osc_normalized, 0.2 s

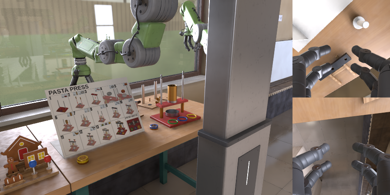R 533 -512 378, -2 -27 -96, 100 -8 0, 39, tips 18 -28 147, 18 27 147, -18 27 146, -18 -27 146. L 630 235 194, 1 0 -100, 66 75 0, 35, tips 19 25 146, 18 -26 146, -18 -25 146, -18 26 146. Base. Camera -515 693 509, 76 -58 -28, -61 -79 -2

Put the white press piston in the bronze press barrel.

[-0.002, 0.002, 0.001, 0.000, 0.000, 0.000, 0.38, 0.000, 0.000, 0.000, 0.000, 0.000, 0.000, 0.000, 0.000, 0.000, 0.000, 0.000, 0.000, -0.041, 0.294, -0.143, -0.002, 0.021, 0.016, 0.43, 0.000, 0.000, 0.000, 0.000, 0.000, 0.000, 0.000, 0.000, 0.000, 0.000, 0.000, 0.000, 0.000, 0.000, 0.000]
